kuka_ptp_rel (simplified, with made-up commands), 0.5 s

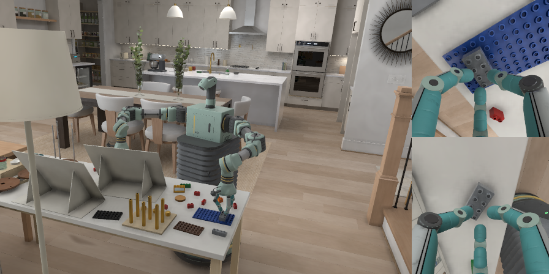R joints 91 54 -95 96 -122 103 22, 511 -331 61, 0 0 -100, -98 20 0, 23, tips 0 -20 147, 17 9 146, -17 10 146. L joints 92 48 -102 58 -114 98 -95, 587 452 51, 0 0 -100, 27 -96 0, 23, tips 0 20 146, 17 -10 147, -17 -10 147. Torso joints 207. Base. Camera 1810 1075 833, -81 -50 -29, -54 84 5

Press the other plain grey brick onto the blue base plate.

R: PTP_REL {A1 -0.02, A2 -0.06, A3 -0.01, A4 -0.11, A5 0.01, A6 -0.01, A7 -0.04}
R: GRIP(23.2)
L: PTP_REL {A1 13.46, A2 9.39, A3 -0.50, A4 28.93, A5 -3.33, A6 12.44, A7 13.40}
L: GRIP(23.9)
L: SET_index({index_x -1.0, index_y -0.3, index_z -0.3})
L: SET_middle({middle_x 1.2, middle_y 0.9, middle_z -0.1})
